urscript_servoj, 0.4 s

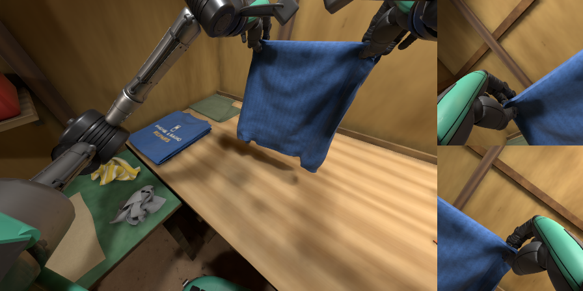R joints 115 50 -76 128 36 -95 79, 527 -140 1219, 65 -10 -76, 74 -16 65, 2, tips 17 43 122, 20 61 126, 5 59 126, -13 52 122, -27 53 109. L joints 82 32 -45 109 29 -73 41, 614 60 1213, 64 -13 -76, -73 22 -65, 2, tips 16 -41 123, 25 -57 127, 3 -59 127, -12 -49 122, -28 -51 109. Torso joints 226. Base. Head 17 34. Camera 148 26 1282, 70 24 -67, 29 -96 -4
servoj([1.9999, 0.8778, -1.3257, 2.2347, 0.6338, -1.6601, 1.3765]) # right
rq_move(251) # right
set_thumb([0.017, 0.043, 0.122]) # right
set_index([0.020, 0.061, 0.126]) # right
set_middle([0.005, 0.059, 0.126]) # right
set_ring([-0.013, 0.052, 0.122]) # right
set_little([-0.027, 0.053, 0.109]) # right
servoj([1.4389, 0.5605, -0.7880, 1.9097, 0.5088, -1.2809, 0.7122]) # left
rq_move(250) # left
set_thumb([0.016, -0.041, 0.123]) # left
set_index([0.025, -0.057, 0.127]) # left
set_middle([0.003, -0.059, 0.127]) # left
set_ring([-0.012, -0.049, 0.122]) # left
set_little([-0.028, -0.051, 0.109]) # left
set_torso([0.226])
set_base([0.000, 0.000, 0.0000])
set_head([0.3000, 0.5997])

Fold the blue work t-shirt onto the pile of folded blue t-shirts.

servoj([1.9868, 0.7295, -1.3609, 2.1244, 0.5491, -1.5845, 1.4267]) # right
rq_move(255) # right
set_thumb([0.020, 0.071, 0.107]) # right
set_index([0.020, 0.039, 0.117]) # right
set_middle([0.005, 0.048, 0.121]) # right
set_ring([-0.013, 0.051, 0.121]) # right
servoj([1.4317, 0.6389, -0.7798, 1.8813, 0.4414, -1.2502, 0.6806]) # left
rq_move(255) # left
set_thumb([0.019, -0.072, 0.107]) # left
set_index([0.020, -0.036, 0.117]) # left
set_middle([0.004, -0.045, 0.120]) # left
set_base([0.000, 0.000, 0.0002])
